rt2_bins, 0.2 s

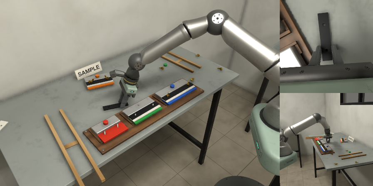R 718 -61 16, 31 15 -94, 46 -89 0, 25. Camera 481 813 768, 13 -78 -61, -99 -17 0

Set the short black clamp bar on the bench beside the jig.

0 128 128 128 128 128 128 164
